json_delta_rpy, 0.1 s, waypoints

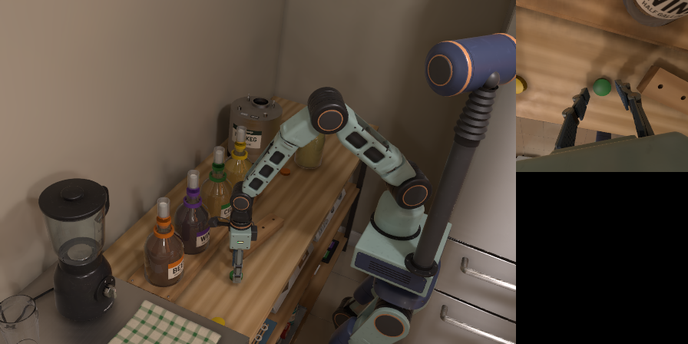R 421 242 36, -1 0 -100, 52 -85 -1, 60. Base. Camera -101 1319 1219, 34 -75 -56, -88 -47 9

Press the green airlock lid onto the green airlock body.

{"arm": {"position": {"x": -0.2, "y": -0.4, "z": -10.2}, "rotation": {"roll": 0.2, "pitch": -0.2, "yaw": -0.1}}, "base": {"forward": 0.0, "left": 0.3, "turn_left": 0.0}}
